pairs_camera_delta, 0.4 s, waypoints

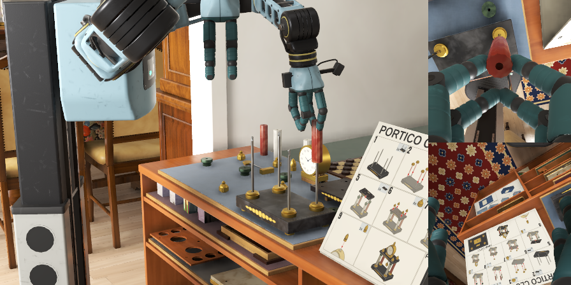R 12 -133 1237, 2 97 25, 1 -25 97, 112, tips 19 -66 131, 19 66 131, -19 66 131, -19 -66 131. L 208 -39 1566, 12 96 27, 25 23 -94, 15, tips 19 15 130, 19 -16 130, -19 -5 126, -19 5 126. Base. Camera 603, -2 -97 -25

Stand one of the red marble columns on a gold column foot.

R: index index_x=+0 index_y=+0 index_z=+0 middle middle_x=+0 middle_y=+0 middle_z=+0 | L: position x=+1 y=+41 z=+10 rotation rx=+0.0 ry=+0.0 rz=-0.1 grip=-15 thumb thumb_x=+0 thumb_y=-20 thumb_z=-9 index index_x=+0 index_y=+33 index_z=-20 middle middle_x=+0 middle_y=+20 middle_z=-13 ring ring_x=+0 ring_y=-20 ring_z=-13 | base forward=+0 left=+0 turn_left=+0.0
